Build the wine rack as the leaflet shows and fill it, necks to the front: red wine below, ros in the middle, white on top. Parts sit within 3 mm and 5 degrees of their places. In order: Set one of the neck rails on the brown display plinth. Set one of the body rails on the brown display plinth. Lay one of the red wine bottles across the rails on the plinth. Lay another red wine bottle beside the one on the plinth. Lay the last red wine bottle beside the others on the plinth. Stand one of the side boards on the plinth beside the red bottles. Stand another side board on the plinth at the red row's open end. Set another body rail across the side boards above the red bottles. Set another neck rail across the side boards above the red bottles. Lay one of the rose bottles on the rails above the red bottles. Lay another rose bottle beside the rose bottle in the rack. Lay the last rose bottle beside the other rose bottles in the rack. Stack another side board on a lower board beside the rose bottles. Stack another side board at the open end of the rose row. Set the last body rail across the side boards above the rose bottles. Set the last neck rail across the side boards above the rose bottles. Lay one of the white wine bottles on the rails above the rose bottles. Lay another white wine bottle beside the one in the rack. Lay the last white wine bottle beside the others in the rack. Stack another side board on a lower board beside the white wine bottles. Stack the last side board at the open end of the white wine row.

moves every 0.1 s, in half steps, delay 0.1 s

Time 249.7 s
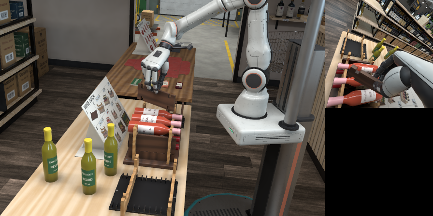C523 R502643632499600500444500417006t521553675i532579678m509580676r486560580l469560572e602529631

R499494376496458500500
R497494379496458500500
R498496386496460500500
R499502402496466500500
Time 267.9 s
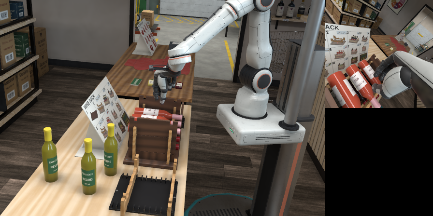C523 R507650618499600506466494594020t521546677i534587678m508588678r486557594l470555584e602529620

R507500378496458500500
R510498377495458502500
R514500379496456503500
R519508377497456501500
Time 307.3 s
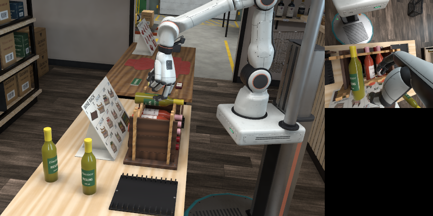C523 R498637623449575542547565441076t521518676i534615678m509615678r486557593l470555585e607529625

R496488460523452491500
R494490459524452492500
R494494456526454493500
R494498452525456495500
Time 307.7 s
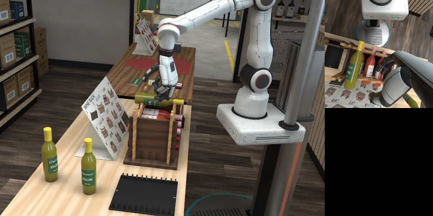C523 R497634614439571535568570476076t521518676i534615678m509615678r486557593l470555585e604529622

R492500451526456498500
R492504451530456500500
R493506449532456499500
R492508446534458500500
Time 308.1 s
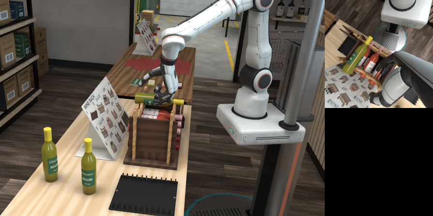C523 R494634602430566527571569516076t521518676i534615678m509615678r486557593l470555585e600530618

R490512445533458501500
R489514443534460504500
R489516443533460506500
R491520439533458506500
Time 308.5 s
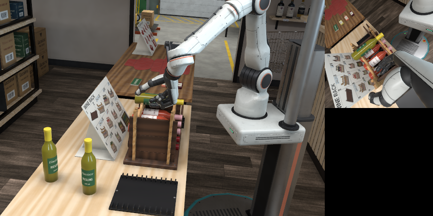C523 R491637588421558520558560554076t521518676i534615678m509615678r486557593l470555585e595532611

R493522440531458505500
R496524439530458507500
R496530439530456507500
R491534444530456507500
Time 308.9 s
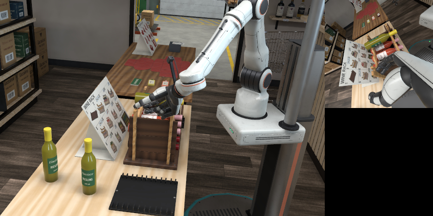C523 R489642573415552506533545583076t521518676i534615678m509615678r486557593l470555585e592535601

R486538450529456509500
R477542457530458511500
R468548463529458513500
R455554470528460515500
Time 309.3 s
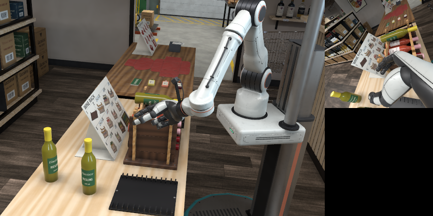C523 R485651561412546489500523597076t521518676i534615678m509615678r486557593l470555585e587540590

R448558478523462516500
R446566483519462516500
R447574486513464514500
R446584483508466511500
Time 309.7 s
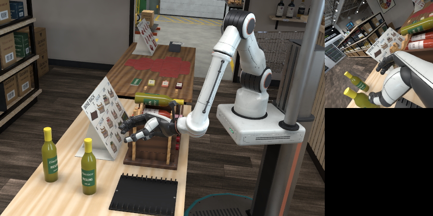C523 R473665554413540471470504595076t521518676i534615678m509615678r486557593l470555585e577551580

R447590481505468507500
R448582482501474503500
R452566484500484500500
R461538484500494500500
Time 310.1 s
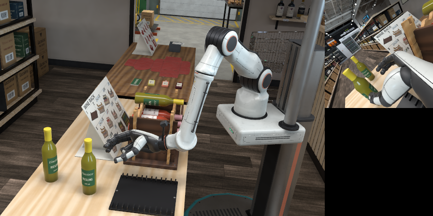C523 R461684547420538453449500586076t521518676i534615678m509615678r486557593l470555585e561567575

R470518489498498499500
R482504495
hold
hold
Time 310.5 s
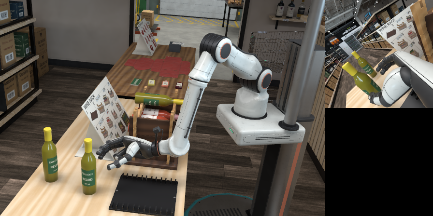C523 R456688544421537451447500585076t521518676i534615678m509615678r486557593l470555585e557574574

hold
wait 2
R500498504
R502496505
hold
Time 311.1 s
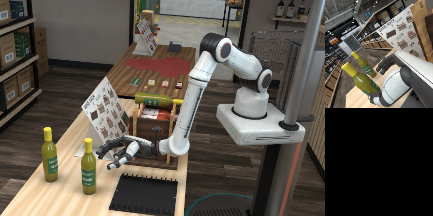C523 R456688545421538451448500585076t521518676i534615678m509615678r486557593l470555585e557573575

R501498503
hold
R501498503
R495502497
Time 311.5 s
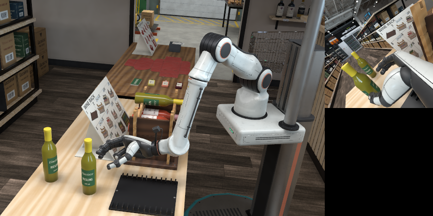C523 R456688545421538451448500585076t521518676i534615678m509615678r486557593l470555585e557573575

R482512486
R471518478
R469518477
R468516479
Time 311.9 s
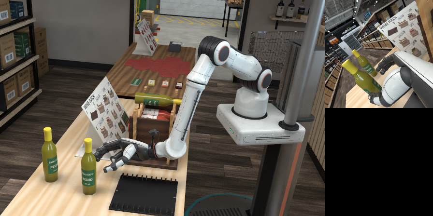C523 R452691542421538451448500585076t521518676i534615678m509615678r486557593l470555585e555577574

R469514482
R470512484t500501500
R473510486t500510500i500496500m500496500r500500499l500500499
R481506488t500503500i500498500m500498500r500500501l501500500
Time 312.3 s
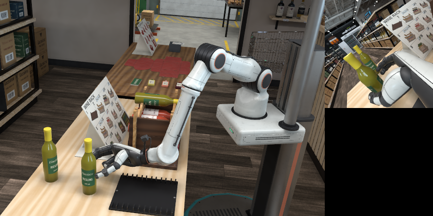C523 R445695537421537451448500585076t521518676i534615678m509615678r486557593l470555585e552584572

Rt500505500i500495500m500495500
Rt500503500i500495500m500495500r500500501
Rm500495500
Rt500503500i500495500m500495500
